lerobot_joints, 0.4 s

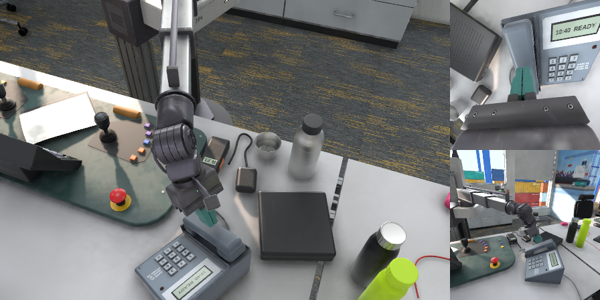R joints 48 179 183 18 -68 -42, 645 -581 135, 47 -8 -88, -17 -98 0, 0. Torso joints 586. Base. Camera 920 -864 843, -39 49 -78, 78 62 0
{"j1.pos": 48.0, "j2.pos": 178.5, "j3.pos": 182.7, "j4.pos": 18.5, "j5.pos": -67.9, "j6.pos": -41.7, "grip.pos": 0, "t1.pos": 586.0, "forward.pos": 0.0, "left.pos": 0.0, "turn_left.pos": 0.0}

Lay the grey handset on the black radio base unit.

{"j1.pos": 47.5, "j2.pos": 181.4, "j3.pos": 185.6, "j4.pos": 18.0, "j5.pos": -67.6, "j6.pos": -40.7, "grip.pos": 62, "t1.pos": 586.4, "forward.pos": 0.0, "left.pos": 0.0, "turn_left.pos": 0.0}
